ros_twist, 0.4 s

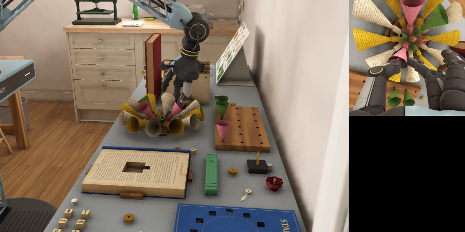R 793 13 929, -20 15 -97, -34 91 21, 1, tips 0 -15 176, 30 95 176, 0 10 178, -30 99 175. Base. Camera 831 -1224 1379, -4 92 -38, 100 4 0

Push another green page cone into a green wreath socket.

twist: {linear: {x: 0.037, y: 0.006, z: 0.043}, angular: {x: -0.03, y: -0.03, z: -0.03}}
gripper: {position: 0.014}
thumb: {thumb_x: 0.000, thumb_y: -0.010, thumb_z: 0.000}
index: {index_x: 0.000, index_y: 0.061, index_z: -0.037}
middle: {middle_x: 0.000, middle_y: 0.015, middle_z: 0.000}
ring: {ring_x: 0.000, ring_y: 0.053, ring_z: -0.037}
cmd_vel: {linear: {x: 0.000, y: 0.000}, angular: {z: 0.000}}
